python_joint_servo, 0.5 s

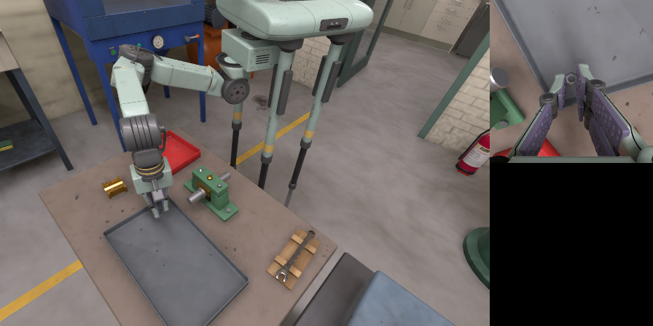R joints 5 111 -90 89 -68 90 0, 632 358 50, -1 0 -100, 100 -10 -1, 12. Torso joints 612. Base. Camera 687 808 620, -42 -60 -69, -86 50 8
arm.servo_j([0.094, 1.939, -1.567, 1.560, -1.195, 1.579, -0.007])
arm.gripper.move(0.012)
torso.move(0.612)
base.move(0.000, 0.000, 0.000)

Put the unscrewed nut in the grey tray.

arm.servo_j([0.092, 1.923, -1.590, 1.575, -1.213, 1.555, 0.023])
arm.gripper.move(0.008)
